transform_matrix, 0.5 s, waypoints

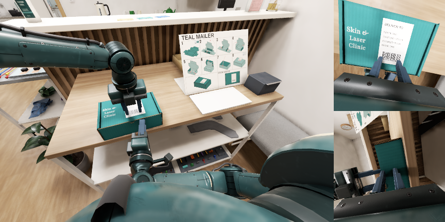R 422 -31 870, 98 -20 -1, -1 -1 -100, 22. L 471 -9 912, 14 0 -99, 0 -100 0, 38. Base. Head -18 44. Camera 108 -26 1237, 68 -22 -70, -31 -95 0
right matrix: -0.202 -0.007 0.979 0.422 -0.979 -0.005 -0.202 -0.031 0.006 -1.000 -0.005 0.870; gripper: 0.022
left matrix: 0.990 0.003 0.144 0.471 0.004 -1.000 -0.003 -0.009 0.144 0.003 -0.990 0.912; gripper: 0.038
base: 0.000 0.000 0.000
head: -0.315 0.769

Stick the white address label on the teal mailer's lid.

right matrix: -0.182 -0.005 0.983 0.380 -0.983 -0.004 -0.182 -0.034 0.005 -1.000 -0.004 0.875; gripper: 0.050
left matrix: 0.989 0.024 0.146 0.489 0.024 -1.000 0.004 0.062 0.146 0.000 -0.989 0.995; gripper: 0.060
